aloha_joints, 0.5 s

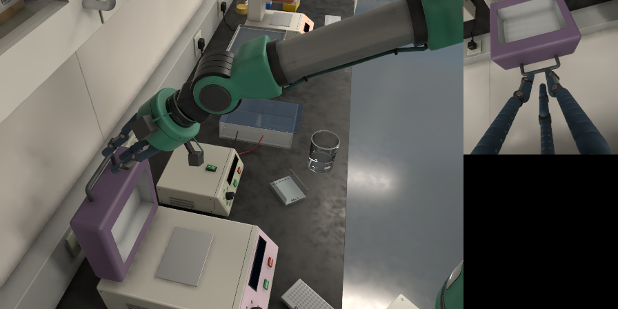R joints -43 12 26 77 0 18 -25, 734 651 463, 54 49 -69, -83 46 -31, 30. Torso joints 258. Camera 166 821 1019, 54 -45 -71, -64 -77 0
[-0.747, 0.216, 0.445, 1.350, -0.006, 0.315, -0.437, 0.23, 0.258]

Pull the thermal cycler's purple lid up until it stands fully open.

[-0.748, 0.140, 0.440, 1.404, -0.014, 0.352, -0.430, 0.86, 0.258]
